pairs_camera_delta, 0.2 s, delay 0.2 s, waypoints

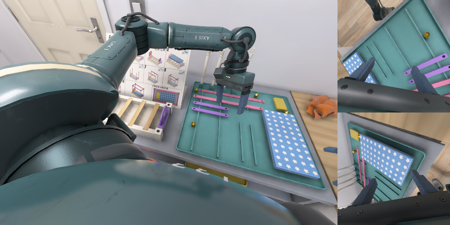R 462 150 366, -8 8 99, 20 98 -6, 84. L 219 -28 482, 8 86 51, -42 -43 80, 88. Base. Head 46 49. Camera 497, 0 -66 -75

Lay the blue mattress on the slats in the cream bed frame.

R: position x=+30 y=-16 z=+27 rotation rx=-13.9 ry=+6.2 rz=+9.3 grip=-5 | L: position x=+60 y=+36 z=-5 rotation rx=+7.4 ry=+11.3 rz=+11.2 grip=-7 | base forward=+0 left=+0 turn_left=+0.0 | head pan=-0.1 tilt=+0.0
